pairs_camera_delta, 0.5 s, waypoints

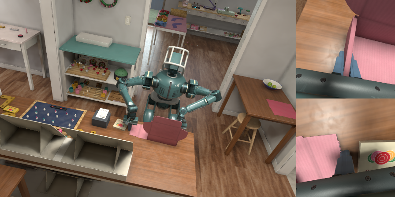R -149 244 1691, -15 80 59, -98 -18 -1, 0. L 228 304 1681, -23 97 -7, -97 -23 4, 9. Base. Camera 1233, 16 -79 -59

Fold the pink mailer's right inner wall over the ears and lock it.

R: position x=+7 y=-1 z=+0 rotation rx=-14.5 ry=+4.5 rz=-0.7 | L: position x=-3 y=+15 z=+8 rotation rx=+0.4 ry=-0.3 rz=+0.2 grip=-1
